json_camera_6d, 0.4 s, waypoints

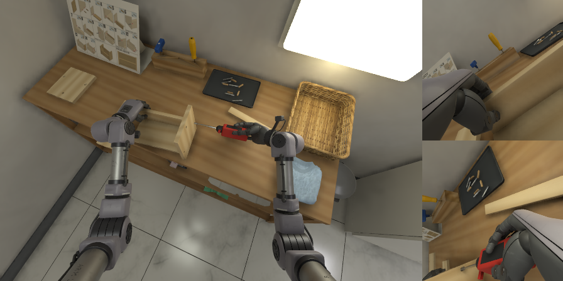R 100 -56 752, -98 -11 15, 18 -29 94, 22, tips -5 24 121, 21 47 118, 5 73 124, -14 78 122, -33 72 109. L -286 -117 811, 11 7 99, -24 97 -4, 8, tips 15 -39 122, 22 -63 126, 5 -62 127, -12 -65 122, -30 -56 109. Base. Head 0 66. Camera 1528, 0 -41 -91
{"right": {"position": [0.100, -0.056, 0.752], "rotation": [0.058, -0.951, -0.303, 0.178, -0.289, 0.941], "gripper": 0.022, "thumb": [-0.005, 0.024, 0.121], "index": [0.021, 0.047, 0.118], "middle": [0.005, 0.073, 0.124], "ring": [-0.014, 0.078, 0.122], "little": [-0.033, 0.072, 0.109]}, "left": {"position": [-0.286, -0.117, 0.811], "rotation": [0.964, 0.236, -0.122, -0.242, 0.969, -0.041], "gripper": 0.008, "thumb": [0.015, -0.039, 0.122], "index": [0.022, -0.063, 0.126], "middle": [0.005, -0.062, 0.127], "ring": [-0.012, -0.065, 0.122], "little": [-0.030, -0.056, 0.109]}, "base": [0.000, 0.000, 0.000], "head": [0.000, 1.150]}

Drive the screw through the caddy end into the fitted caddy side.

{"right": {"position": [0.098, -0.056, 0.752], "rotation": [0.065, -0.971, -0.231, 0.172, -0.217, 0.961], "gripper": 0.006, "thumb": [0.008, 0.066, 0.105], "index": [0.021, 0.047, 0.118], "middle": [0.005, 0.053, 0.117], "ring": [-0.011, 0.070, 0.121], "little": [-0.025, 0.068, 0.109]}, "left": {"position": [-0.285, -0.118, 0.810], "rotation": [0.966, 0.231, -0.120, -0.230, 0.973, 0.024], "gripper": 0.000, "thumb": [0.025, -0.080, 0.095], "index": [0.020, -0.037, 0.114], "middle": [0.005, -0.044, 0.118], "ring": [-0.012, -0.056, 0.119], "little": [-0.030, -0.056, 0.109]}, "base": [0.000, 0.000, -0.001], "head": [-0.001, 1.150]}
